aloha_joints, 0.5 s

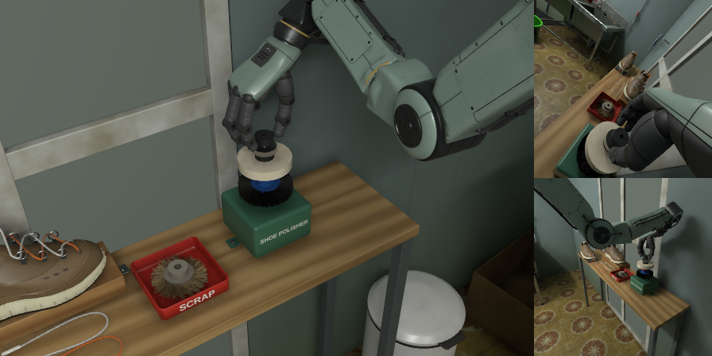R joints 11 32 75 39 -108 -86, 640 14 226, 0 0 -100, 5 100 0, 41, tips 20 26 149, 31 86 150, 8 87 150, -13 49 79. Torso joints 787. Camera -111 525 827, 65 -45 -61, -58 -82 -2
[0.190, 0.551, 1.305, 0.679, -1.881, -1.507, 0.36, 0.020, 0.026, 0.149, 0.031, 0.086, 0.150, 0.008, 0.087, 0.150, -0.013, 0.049, 0.079, 0.787]

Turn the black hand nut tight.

[0.191, 0.546, 1.316, 0.679, -1.879, -1.493, 0.25, 0.020, 0.030, 0.149, 0.031, 0.079, 0.150, 0.008, 0.077, 0.150, -0.013, 0.049, 0.080, 0.787]
